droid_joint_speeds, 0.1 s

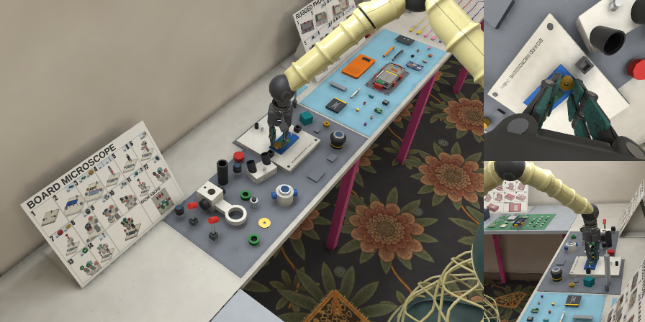R joints 125 39 23 94 -58 -51 -63, 782 -393 54, 0 0 -100, 100 1 0, 24. Torso joints 579. Camera 677 793 1204, 13 -67 -73, -98 -20 0

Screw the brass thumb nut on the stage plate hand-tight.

[0.01, -0.03, -0.02, 0.00, 0.02, 0.01, 0.00, 0.88, 0.002]
